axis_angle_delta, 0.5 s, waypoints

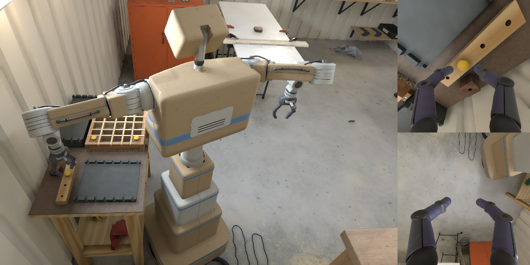R -31 -547 192, 0 0 -100, 41 91 0, 49, tips 0 -33 146, 0 33 147. L 197 574 67, 0 0 -100, -42 91 0, 40, tips 0 28 146, 0 -29 146. Base. Camera -762 484 1137, 60 -40 -69, -49 -87 8

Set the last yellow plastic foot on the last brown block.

right position: 0.0 0.0 0.0; gripper: 5.0; index: 0.0 0.1 0.0
left position: 0.2 0.0 -0.4; gripper: 3.8; thumb: 0.0 -0.2 0.0; index: 0.0 0.2 0.0
